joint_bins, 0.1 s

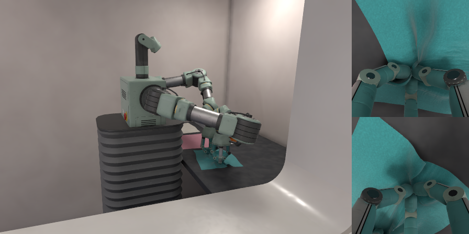R joints 74 49 -89 131 -139 108 49, 365 -201 893, 0 0 -100, -100 3 0, 3, tips 0 -5 143, 10 7 143, -10 7 143. L joints 102 -5 -119 105 -104 68 25, 367 -80 893, 0 0 -100, 47 -88 1, 3, tips 0 10 143, 8 -3 142, -8 -3 143. Torso joints 389. Base. Camera -227 -1183 1396, 33 91 -24, 94 -34 1

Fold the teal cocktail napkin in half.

127 128 128 128 127 127 128 7 128 128 128 128 128 128 128 128 128 128 128 128 128 128 128 128 5 128 128 128 128 128 128 128 128 128 128 128 128 128
